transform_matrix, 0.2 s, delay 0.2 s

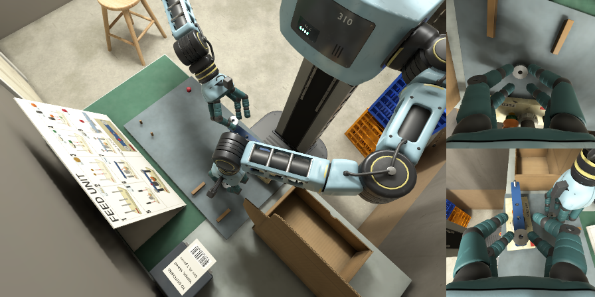R 376 -35 157, 0 77 -64, 100 0 0, 37, tips 19 -27 131, 19 27 131, -19 20 132, -19 -19 132. L 491 55 49, 0 0 -100, 23 -97 0, 21, tips 19 19 131, 19 -19 131, -19 -18 131, -19 18 131. Base. Camera 673 217 847, -28 -28 -92, -73 69 1
right matrix: -0.004 1.000 -0.003 0.376 0.641 0.005 0.768 -0.035 0.768 0.001 -0.641 0.157; gripper: 0.037; thumb: 0.019 -0.027 0.131; index: 0.019 0.027 0.131; middle: -0.019 0.020 0.132; ring: -0.019 -0.019 0.132
left matrix: 0.973 0.232 0.001 0.491 0.232 -0.973 -0.001 0.055 0.001 0.001 -1.000 0.049; gripper: 0.021; thumb: 0.019 0.019 0.131; index: 0.019 -0.019 0.131; middle: -0.019 -0.018 0.131; ring: -0.019 0.018 0.131
base: 0.000 0.000 0.000

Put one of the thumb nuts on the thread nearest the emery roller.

right matrix: -0.005 1.000 -0.002 0.376 0.640 0.004 0.768 -0.035 0.768 0.003 -0.640 0.147; middle: -0.019 -0.002 0.123; ring: -0.019 0.001 0.125
left matrix: 0.973 0.232 0.001 0.491 0.232 -0.973 0.000 0.055 0.001 0.001 -1.000 0.049; thumb: 0.019 0.018 0.131; index: 0.019 -0.018 0.131
